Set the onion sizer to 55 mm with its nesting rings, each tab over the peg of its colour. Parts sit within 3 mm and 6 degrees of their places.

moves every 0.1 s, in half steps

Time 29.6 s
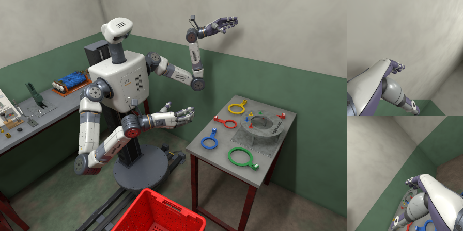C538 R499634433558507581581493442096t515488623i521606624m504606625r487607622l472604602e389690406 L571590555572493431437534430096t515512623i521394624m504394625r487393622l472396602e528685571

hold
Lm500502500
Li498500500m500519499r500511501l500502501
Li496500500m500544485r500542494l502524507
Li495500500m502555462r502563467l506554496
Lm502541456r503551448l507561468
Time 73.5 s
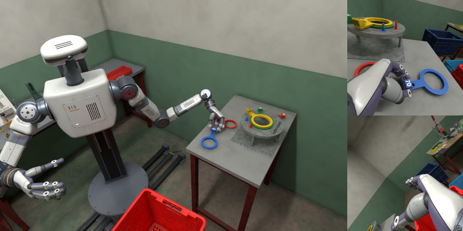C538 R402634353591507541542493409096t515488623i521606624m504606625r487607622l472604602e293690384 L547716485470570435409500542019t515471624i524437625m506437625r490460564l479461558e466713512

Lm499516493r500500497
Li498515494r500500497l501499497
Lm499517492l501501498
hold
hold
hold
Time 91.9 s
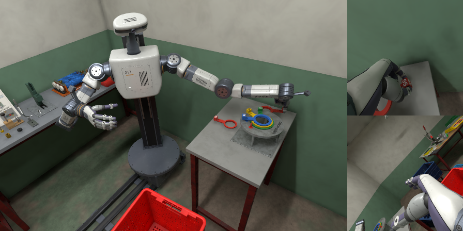C538 R428634430598507517517493402096t515488623i521606624m504606625r487607622l472604602e332690488 L653704507514599496473500404007t516467624i515435625m506456566r491460559l480462554e563668518

hold
hold
hold
L495474497501512502500
L489448493501524502500
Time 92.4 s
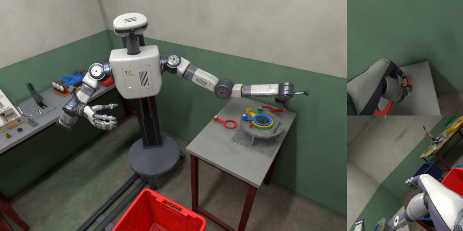C538 R428634430598507517517493402096t515488623i521606624m504606625r487607622l472604602e332690488 L652701507514599496468500405007t516467624i515435625m506456566r491460559l480462554e563668518

L483436488500536500500
L476442486500540500500
L472454482500542500500
L468460480501542502500
L467466478500540500500
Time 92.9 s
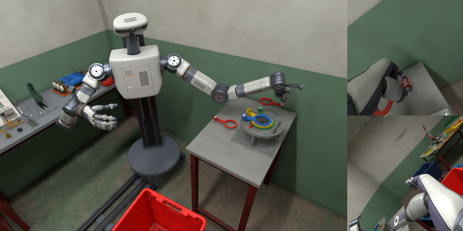C538 R428634430598507517517493402096t515488623i521606624m504606625r487607622l472604602e332690488 L646688502512599492439501421007t516467624i515435625m506456566r491460559l480462554e560678521

L465470477500540500500
L464474475500542500500
L461478475501542502500e491526518
L461480475501542502500
L461482475500540500500
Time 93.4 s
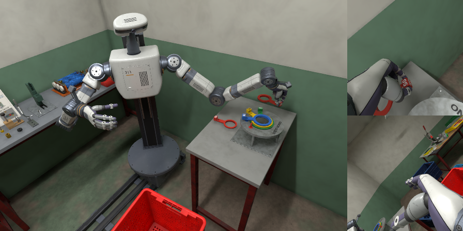C538 R428634430598507517517493402096t515488623i521606624m504606625r487607622l472604602e332690488 L637683496508599489415501447007t516467624i515435625m506456566r491460559l480462554e557685525

L461482475500542500500
L460486473500542500500
L460486473500542500500
L459490472500540500500
L459490472501540502500
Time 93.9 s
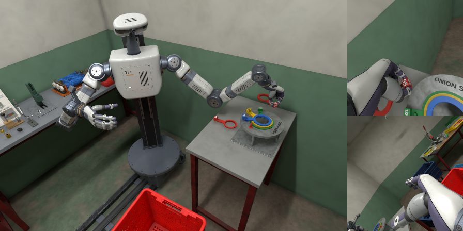C538 R428634430598507517517493402096t515488623i521606624m504606625r487607622l472604602e332690488 L627679489504599486402502479007t516467624i515435625m506456566r491460559l480462554e554690526

L459492472501542502500
L459492472500542500500
L459492472498542501500
L458492470498540501500
L458494470500542500500
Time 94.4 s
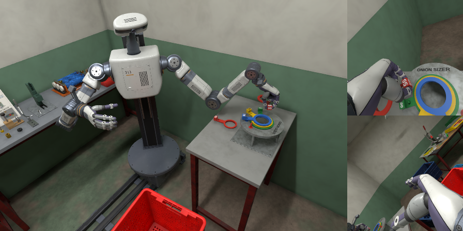C538 R428634430598507517517493402096t515488623i521606624m504606625r487607622l472604602e332690488 L616678482499599486401501514007t516467624i515435625m506456566r491460559l480462554e552693526

L456498471500542500500
L456498471500542500500
L458498470500540500500
L456498469500542500500
L455500470500542500500
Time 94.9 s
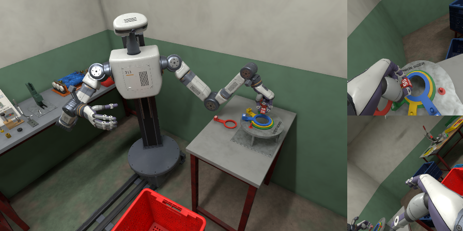C538 R428634430598507517517493402096t515488623i521606624m504606625r487607622l472604602e332690488 L605677475495599487412502548007t516467624i515435625m506456566r491460559l480462554e550695526

L455502470500542500500
L455504470500540500500
L456504469500540500500
L455506467500542500500
L455508467500542500500e497502500
